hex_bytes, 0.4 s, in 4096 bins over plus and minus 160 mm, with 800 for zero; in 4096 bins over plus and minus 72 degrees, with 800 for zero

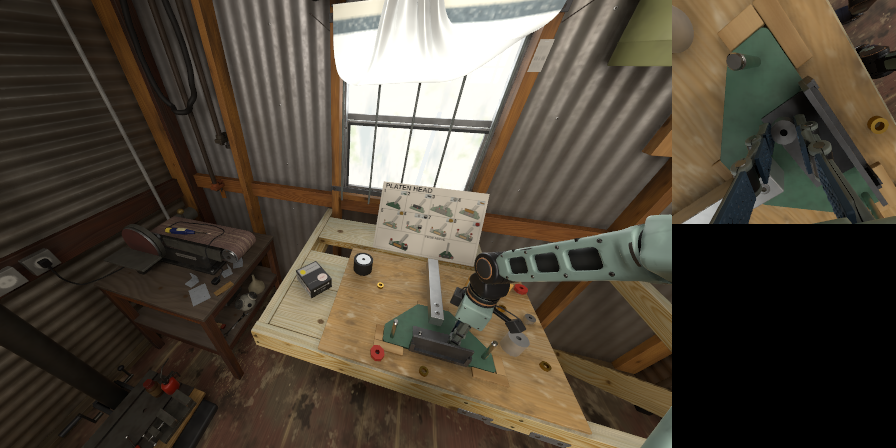R 339 625 331, 0 100 1, -61 1 -79, 27. Base. Camera 689, 0 58 81, 100 0 0

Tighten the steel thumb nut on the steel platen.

7F27F48037FC7FED2FE03800800800
